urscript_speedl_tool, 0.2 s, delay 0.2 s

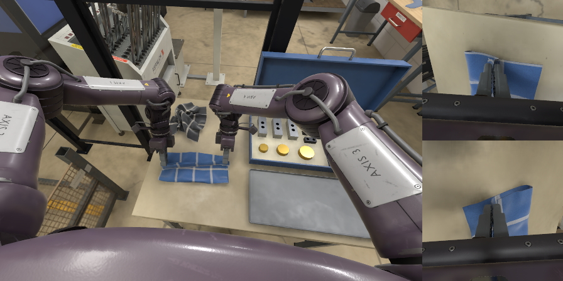R 57 620 326, -6 88 -48, -10 -48 -87, 2. L -183 617 316, -1 88 -48, 11 48 87, 3. Base. Head 7 56. Camera 648, 0 83 56, 100 0 0

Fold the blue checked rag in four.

speedl(in_tool([-0.006, 0.001, -0.004, 0.00, 0.00, 0.00]), a=5) # right
rq_move(255) # right
speedl(in_tool([-0.006, 0.003, -0.006, 0.00, -0.03, 0.00]), a=5) # left
rq_move(243) # left
set_base([0.000, 0.000, 0.00])
set_head([0.00, 0.00])
